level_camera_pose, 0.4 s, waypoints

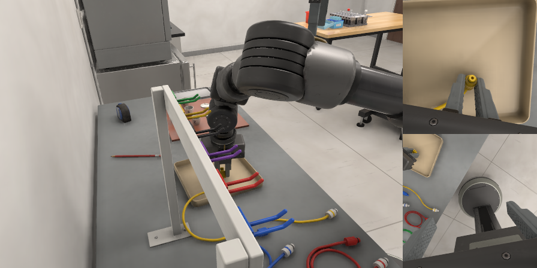R 284 163 793, 0 100 0, 48 0 88, 110. L 31 530 682, -1 99 16, 100 0 7, 16. Camera 561, -3 51 86, 100 6 0
R571541448500600500548500588110 L508633421499599516600500507016

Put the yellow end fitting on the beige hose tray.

L508633420499599516600500507000
